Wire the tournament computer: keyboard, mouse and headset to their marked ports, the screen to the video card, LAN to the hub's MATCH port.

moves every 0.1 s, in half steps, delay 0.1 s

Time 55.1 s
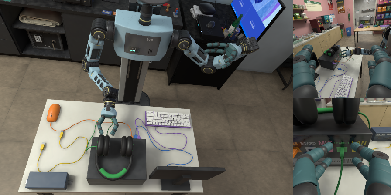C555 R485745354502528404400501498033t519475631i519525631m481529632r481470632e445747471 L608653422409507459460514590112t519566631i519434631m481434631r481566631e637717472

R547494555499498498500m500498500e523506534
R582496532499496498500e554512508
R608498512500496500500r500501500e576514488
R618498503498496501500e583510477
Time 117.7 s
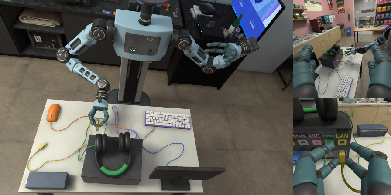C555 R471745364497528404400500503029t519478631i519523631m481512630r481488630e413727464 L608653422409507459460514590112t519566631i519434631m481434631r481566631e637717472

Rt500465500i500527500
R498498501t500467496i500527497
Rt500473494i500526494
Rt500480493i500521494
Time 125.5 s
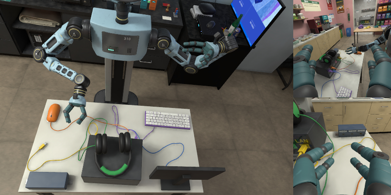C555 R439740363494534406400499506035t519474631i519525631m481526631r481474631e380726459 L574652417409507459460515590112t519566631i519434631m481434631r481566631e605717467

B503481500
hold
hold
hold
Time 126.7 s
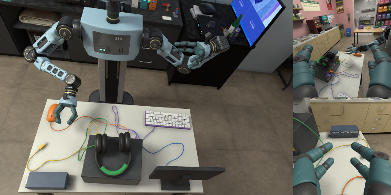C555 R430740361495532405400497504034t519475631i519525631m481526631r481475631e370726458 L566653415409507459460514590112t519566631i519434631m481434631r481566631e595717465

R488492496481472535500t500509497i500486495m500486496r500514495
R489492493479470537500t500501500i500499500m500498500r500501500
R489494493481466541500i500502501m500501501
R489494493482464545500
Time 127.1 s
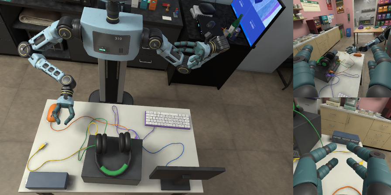C555 R428738360506521402403477490017t519482629i519515629m481516629r481485629e364719459 L566653415409507459460515590112t519566631i519434631m481434631r481566631e595717465

R487496492481462549500
R487498492482462551500
R485498493483460553500
R485500493484460557500r500499500
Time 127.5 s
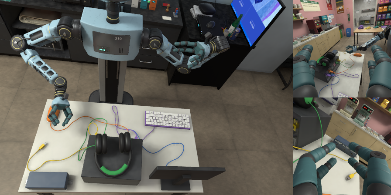C555 R427738358523514404419447473025t519479631i519521631m481521631r481480631e358709460 L566653415409507459460515590112t519566631i519434631m481434631r481566631e595717465

R484500491485458559500
R481502490485458560500
R479504488488456562500
R476504487489456564500
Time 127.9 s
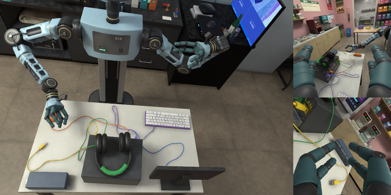C555 R424738357542517411453420462025t519479631i519521631m481521631r481479631e355700459 L566653415409507459460515590112t519566631i519434631m481434631r481566631e595717465

R476506485491456565500
R473508484492456567500
R472510482494456566500
R467512480496458567500
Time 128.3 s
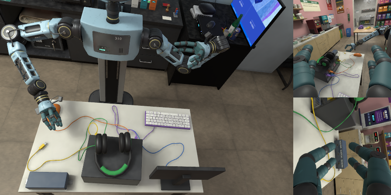C555 R421740354555532423500408461025t519479631i519521631m481521631r481479631e354694458 L566653415409507458460515590112t519566631i519434631m481434631r481566631e595717465

R467516478499460568500e506500470
R464518477504462571500
R466520476508466569500
R465524474514468569500
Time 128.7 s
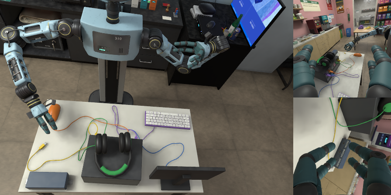C555 R415743350555555437547418469025t519479631i519521631m481521631r481479631e355694453 L566653415409507458460515590112t519566631i519434631m481434631r481566631e595717465

R465526474518472568500
R467528474524476566500
R469530473529482562500
R475532471535490557500
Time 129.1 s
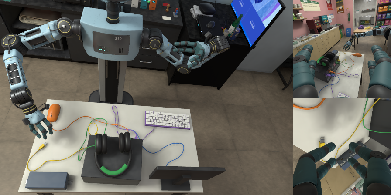C555 R408748345536581454582449474025t519479631i519521631m481521631r481479631e359698442 L566653415409507458460515590112t519566631i519434631m481434631r481566631e595717465

R477532472542498551500
R482530474546506539500
R488524479548516527500
R494518483545524514500
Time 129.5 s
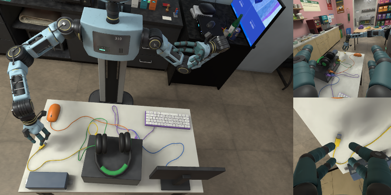C555 R402755340509597477594484470025t519479631i519521631m481521631r481479631e371701425 L566653415409507458460514590112t519566631i519434631m481434631r481566631e595717465

R498512488541530502500
R499508490535530496500
R500504494527528492500
R501502497517520494500
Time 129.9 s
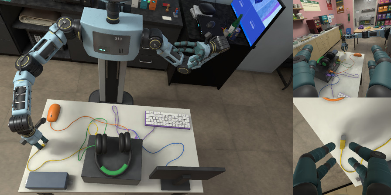C555 R401757338504600503588498452025t519479631i519521631m481521631r481479631e386699412 L566653415409507458460514590112t519566631i519434631m481434631r481566631e595717465

hold
hold
hold
hold
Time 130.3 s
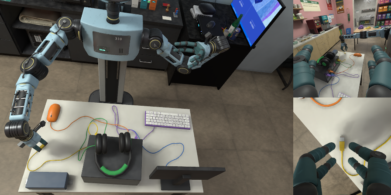C555 R402758337507599510583500445025t519479631i519521631m481521631r481479631e393697408 L566653415409507458460515590112t519566631i519434631m481434631r481566631e595717465

R503518509
R508536516500502500500
R510546517
R507544514500502500500
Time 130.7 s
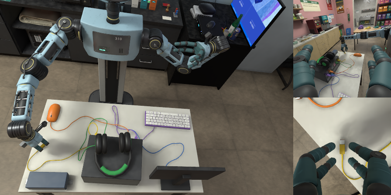C555 R402762339507599510583500444025t519479631i519521631m481521631r481479631e392699409 L566653415409507459460514590112t519566631i519434631m481434631r481566631e595717465

R505536509
R502530506
hold
R499506503
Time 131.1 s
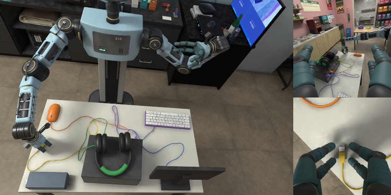C555 R403768340507599510583500444025t519479631i519521631m481521631r481479631e392702410 L566653415409507459460514590112t519566631i519434631m481434631r481566631e595717465

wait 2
Rt500505500i500494500m500495500r500505500
hold
Rt500505500i500494500m500495500r500505500
Rt500504500i500496500m500495500r500505500
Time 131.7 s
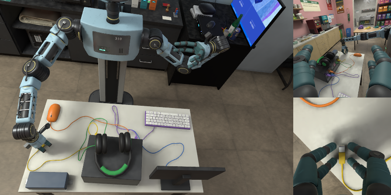C555 R403769340507599510583500444018t519483631i519517631m481518631r481482631e393703410 L566653415409507459460514590112t519566631i519434631m481434631r481566631e595717465

Rt500502500i500496499m500497499r500503499
R499500503t500505498i500491497m500492497r500508497
Rt500501499i500497499m500497499r500502499
Rt500503499i500494498m500493498r500506498
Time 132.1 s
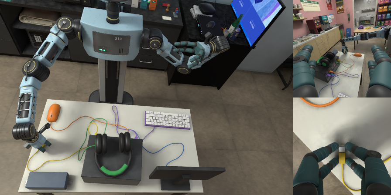C555 R403769340507599510583500444009t519487631i519512631m481514631r481486630e393703410 L566653415409507459460514590112t519566631i519434631m481434631r481566631e595717465

R502492506500508500500t500505499i500492497m500489496r500511497
R509480507500522500500t500506498i500491496m500488495r500512496
R516474509500544500500m500488495e478496510
R523474511500564500500t500496502i500508503m500500501r500500501e475498513
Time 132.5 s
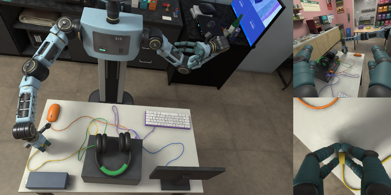C555 R404768340507599510580500440000t519491629i519505628m481512630r481487631e391703411 L566653415409507459460514590112t519566631i519434631m481434631r481566631e595717465

R524482508500578500500e479502512
R524490506499584498500m500500501
R523494505499586498500r500502500
R522496503499588498500
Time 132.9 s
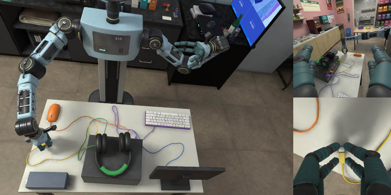C555 R408764341510599505546500411007t519488631i519511631m481514632r481485632e387703413 L566653416409507459460515590112t519566631i519434631m481434631r481566631e595717465

R520498503500588500500r500503499
R520500501500588500500m500498499
R517500500500588500500
R514500497499588498500m500497499
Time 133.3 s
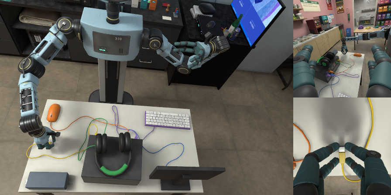C555 R413764341511599499492500400009t519488631i519513631m481514632r481486632e385706415 L566653415409507459460515590112t519566631i519434631m481434631r481566631e595717465

R512500498499588498500m500497499r500503499
R511498496499588498500e501504502
R509498497500588500500
R509498495500588500500m500496498
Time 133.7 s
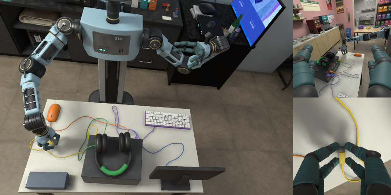C555 R415764340510599493441500419009t519488631i519513631m481514632r481486632e385708417 L566653415409507459460514590112t519566631i519434631m481434631r481566631e595717465

R509504490500584500500
R514512485500574500500r500503498
R517520483497554499500
R515524484493528498500r500504498
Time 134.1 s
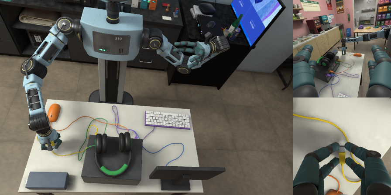C555 R417765338505599489408500460009t519488631i519513631m481514631r481486631e387709416 L566653416409507458460515590112t519566631i519434631m481434631r481566631e595717465

R507520491482510496500m500496499
R502510499464502489500
R494500508443500484500
R493494515429500479500e403524603
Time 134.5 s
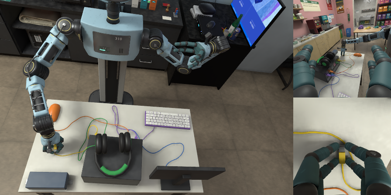C555 R419768335506598479404499472009t519488631i519513631m481513631r481486631e386712418 L566653415409507459460514590112t519566631i519434631m481434631r481566631e595717465

R492496520419500476500e409518613
R492498520417498475500r500505499
R497500520416498473500m500496499
R500500519417496475500
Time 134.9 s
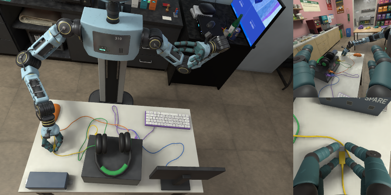C555 R418767337517575436404499473009t519488631i519513631m481513631r481487631e371716437 L566653416409507459460515590112t519566631i519434631m481434631r481566631e595717465

R501500521426496478500
R499502520441496483500m500495498
R493504515460500489500
R493506509
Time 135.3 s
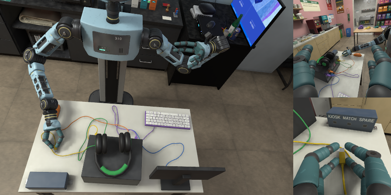C555 R419766339527537411404501471009t519488631i519513631m481514631r481487631e372728455 L566653415409507459460514590112t519566631i519434631m481434631r481566631e595717465

hold
Rm500495498
hold
Rr500505499
